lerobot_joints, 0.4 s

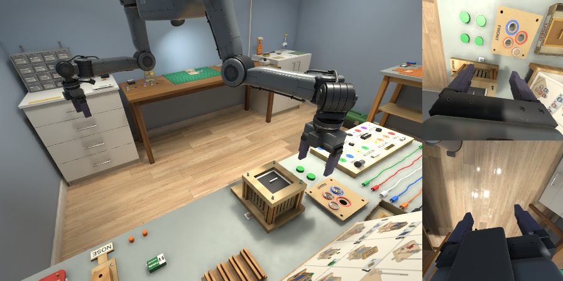R joints -5 -2 12 105 -5 -99 -8, 393 -314 173, 0 0 -100, 0 -100 0, 94. L joints 4 17 95 76 -68 -96 -48, 111 691 159, 1 -1 -100, 35 94 0, 80. Torso joints 654. Base. Camera 663 776 565, -62 -57 -54, -65 76 -5
{"right_j1.pos": -5.4, "right_j2.pos": -2.0, "right_j3.pos": 12.5, "right_j4.pos": 104.8, "right_j5.pos": -4.8, "right_j6.pos": -99.1, "right_j7.pos": -7.9, "right_grip.pos": 100, "left_j1.pos": 4.4, "left_j2.pos": 16.7, "left_j3.pos": 95.0, "left_j4.pos": 75.7, "left_j5.pos": -67.8, "left_j6.pos": -96.0, "left_j7.pos": -47.7, "left_grip.pos": 85, "t1.pos": 653.5, "forward.pos": 0.0, "left.pos": 0.0, "turn_left.pos": 0.0}

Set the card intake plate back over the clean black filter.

{"right_j1.pos": -5.3, "right_j2.pos": -1.9, "right_j3.pos": 12.4, "right_j4.pos": 104.7, "right_j5.pos": -4.8, "right_j6.pos": -99.1, "right_j7.pos": -7.8, "right_grip.pos": 100, "left_j1.pos": -11.1, "left_j2.pos": 26.6, "left_j3.pos": 85.3, "left_j4.pos": 54.3, "left_j5.pos": -54.1, "left_j6.pos": -73.4, "left_j7.pos": -53.3, "left_grip.pos": 98, "t1.pos": 653.5, "forward.pos": 0.1, "left.pos": 0.0, "turn_left.pos": 0.0}
